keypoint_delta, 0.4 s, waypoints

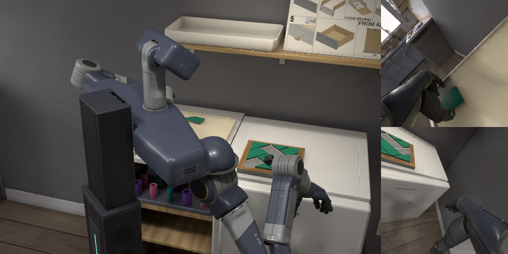R 349 861 1111, 0 100 0, 84 0 54, 96, tips 15 -12 123, 21 106 124, 4 106 125, -13 107 122, -28 104 102. L -186 915 1680, 0 100 1, 88 0 -47, 38, tips 15 -10 124, 15 -83 125, 6 -44 74, -10 -40 66, -22 -39 60. Base. Camera 1808, 0 46 89, 100 -1 0

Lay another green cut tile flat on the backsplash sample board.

R500500500500500499500500500t500500500 L501523499505500499496500501t500500500i500500500m500500500r500500500l500500500 B500500500
